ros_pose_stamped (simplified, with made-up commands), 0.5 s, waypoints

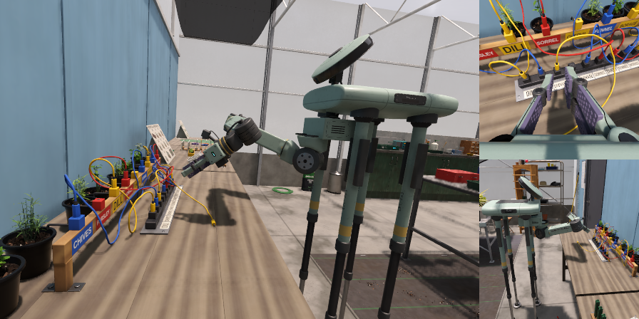R 708 133 986, 75 -22 -62, -28 -96 0, 19. Base. Camera 654 966 1174, -14 -98 -16, -99 13 8
pose: {position: {x: 0.7078, y: 0.1331, z: 0.9859}, orientation: {x: 0.891, y: -0.129, z: 0.431, w: 0.060}}
gripper: {position: 0.0191}
base: {forward: 0.0000, left: 0.0000, turn_left: 0.000}

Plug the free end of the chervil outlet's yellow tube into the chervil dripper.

pose: {position: {x: 0.6717, y: 0.1580, z: 0.9816}, orientation: {x: 0.927, y: -0.314, z: 0.194, w: 0.067}}
